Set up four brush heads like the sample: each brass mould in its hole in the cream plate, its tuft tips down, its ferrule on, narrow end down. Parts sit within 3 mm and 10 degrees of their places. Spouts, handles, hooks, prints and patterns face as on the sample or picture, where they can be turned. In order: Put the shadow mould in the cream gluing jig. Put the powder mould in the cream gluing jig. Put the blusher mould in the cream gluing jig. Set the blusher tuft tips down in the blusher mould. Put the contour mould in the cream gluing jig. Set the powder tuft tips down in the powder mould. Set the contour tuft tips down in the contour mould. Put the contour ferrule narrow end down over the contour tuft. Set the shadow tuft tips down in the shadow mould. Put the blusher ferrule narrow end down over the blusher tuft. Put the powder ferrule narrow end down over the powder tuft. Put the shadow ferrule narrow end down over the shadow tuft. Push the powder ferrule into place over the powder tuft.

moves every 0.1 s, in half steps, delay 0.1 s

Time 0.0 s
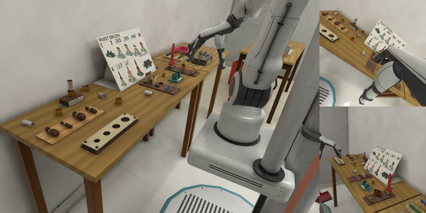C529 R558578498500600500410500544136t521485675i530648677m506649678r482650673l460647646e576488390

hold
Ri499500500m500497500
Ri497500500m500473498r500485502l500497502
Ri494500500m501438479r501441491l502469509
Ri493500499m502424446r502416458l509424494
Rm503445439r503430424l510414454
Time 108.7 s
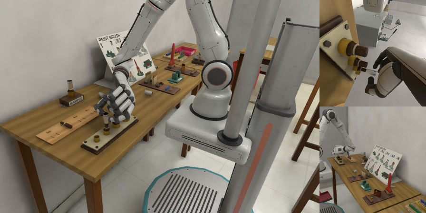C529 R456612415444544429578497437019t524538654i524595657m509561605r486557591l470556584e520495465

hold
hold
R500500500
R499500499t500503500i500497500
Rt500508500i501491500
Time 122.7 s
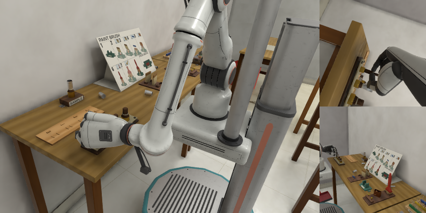C529 R450618408465533587407497464000t525551654i526579657m509562594r486560584l469558576e531503408

R500518503499500501500l501500501
R503516503
R503512503
R501506501
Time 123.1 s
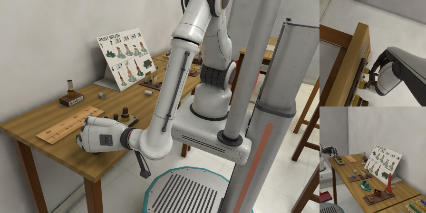C529 R450622408464533587407496464000t525551654i526579657m509562594r486560585l470558577e529505406

hold
R500500503
R500500503
hold
Rt500502499i500498499
R501498501t500501500i500499500
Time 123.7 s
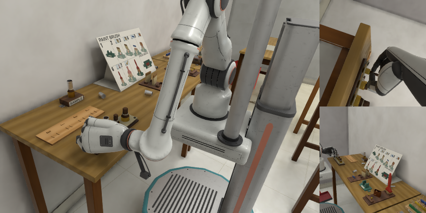C529 R450623409464533587407496464000t525551654i526579657m509562594r486560585l470558577e529506405

R501496501t500499500i500501500
Rt500499500i500501500
R500494500t500498500i500502500
R500486500499498499500t500497500i499503500
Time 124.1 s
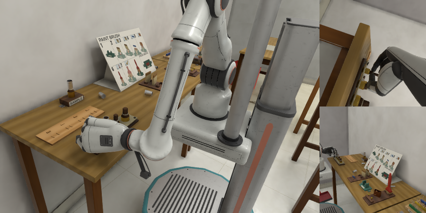C529 R450622409464533587407496464001t525549655i526580657m509562594r486560585l470558577e529505405

R500476503494496497500t500494500i499507500m500500502r500499501l500500501
R500464506491492495500t500492500i499510499m500498505r500498504l500498503
R496454507488488492500t500495500m500500507r500498506l500498506
R488440511485486489500m499500507r500499507l501499506
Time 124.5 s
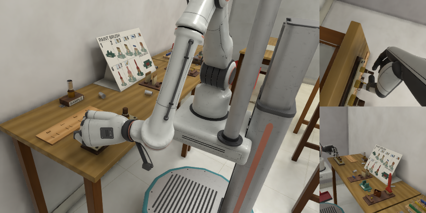C529 R450617409461538584409497459011t525542655i525589656m509561598r486558587l469556579e532500411

R477430514485486489500i500501500m499501506r500500503l501500502
R460426520485486489500t499495500i499505500r500500503l501500502
R445434525485486489500i499505500
R435452530485486489500
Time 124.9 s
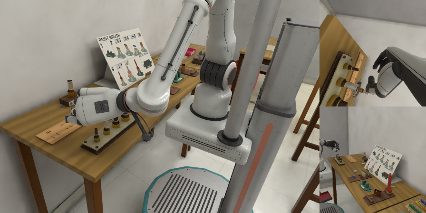C529 R442603411457550575413500450018t524539655i524594656m509562605r486557593l470555584e541489431

R431472532485488492500t500498500
R439494528488490495500
R450508522491490495500
R464512516493492496500
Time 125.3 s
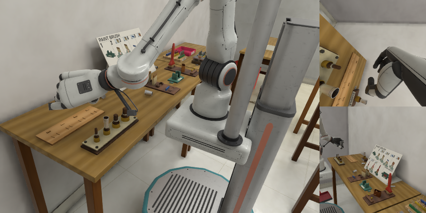C529 R428599417455560566418501443022t524536654i524597656m509562605r486557594l470555584e544487441

R476512511494494497500
R489508506
hold
R503500500
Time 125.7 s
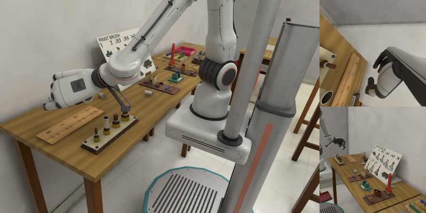C529 R424602419454563563420501440022t524536654i524597656m509562605r486557594l470555584e542487441

hold
hold
hold
B500497500
B500490500
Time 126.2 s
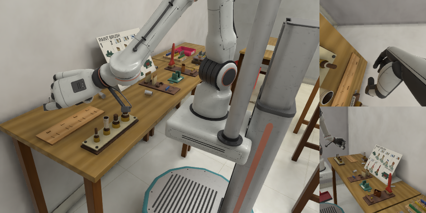C529 R424602418454562563420501440022t524536654i524597656m509562605r486557594l470555584e542487441

B500479500
R502496504499500501500 B499467500
B499457500
B499449500
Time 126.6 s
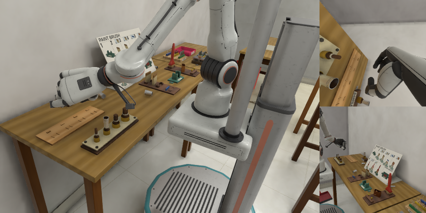C529 R427602426454562563420501440022t524536654i524597656m509562605r486557594l470555584e546487449

R501500501 B499443500
B499438500
B499435500
B499435500
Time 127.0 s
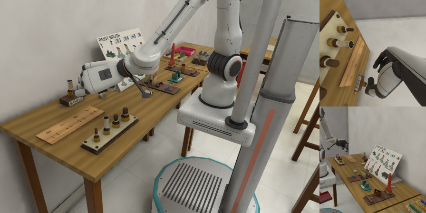C529 R439602448453562563420500440022t524536654i524597656m509562605r486557594l470555584e557487471

B499437500
B499439500
B499445500
B499452500
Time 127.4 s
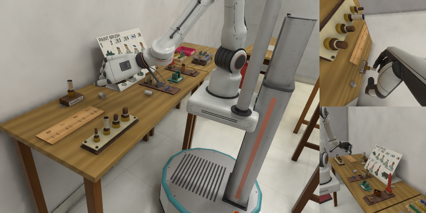C529 R452602473453562563420500440022t524536654i524597656m509562605r486557594l470555584e570487495

B499461500
B499471500
B500482500
hold
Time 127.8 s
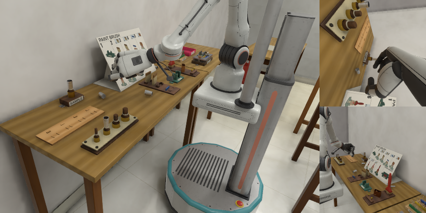C529 R461602488453563562420500440022t524536654i524597656m509562605r486557594l470555584e578487511

hold
hold
hold
hold
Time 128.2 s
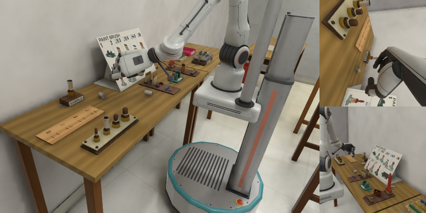C529 R461602490453562563420500440022t524536654i524597656m509562605r486557594l470555584e579487513

R490500508
R478502512
R464510519499498499500
R453522522
